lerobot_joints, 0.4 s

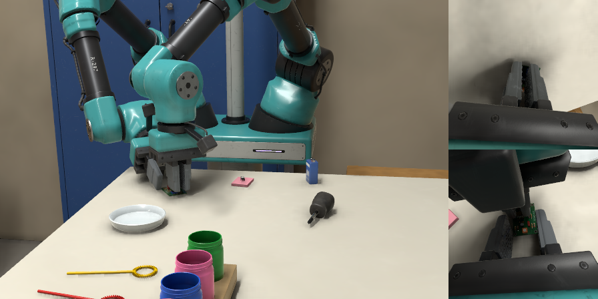R joints -2 52 106 145 36 -4, 689 -10 23, 73 53 -42, 59 -81 0, 34. L joints -21 59 78 -24 53 -107, 721 19 24, 0 0 -100, 59 -81 0, 9. Camera 1784 313 383, -95 -18 -26, -19 98 -2
{"right_j1.pos": -1.8, "right_j2.pos": 52.0, "right_j3.pos": 106.0, "right_j4.pos": 144.7, "right_j5.pos": 35.5, "right_j6.pos": -4.4, "right_grip.pos": 36, "left_j1.pos": -20.9, "left_j2.pos": 58.7, "left_j3.pos": 78.3, "left_j4.pos": -24.1, "left_j5.pos": 52.8, "left_j6.pos": -106.7, "left_grip.pos": 9}

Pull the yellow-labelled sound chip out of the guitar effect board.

{"right_j1.pos": -1.8, "right_j2.pos": 52.1, "right_j3.pos": 105.9, "right_j4.pos": 144.8, "right_j5.pos": 35.4, "right_j6.pos": -4.5, "right_grip.pos": 0, "left_j1.pos": -21.3, "left_j2.pos": 57.6, "left_j3.pos": 77.6, "left_j4.pos": -23.2, "left_j5.pos": 54.7, "left_j6.pos": -107.4, "left_grip.pos": 0}
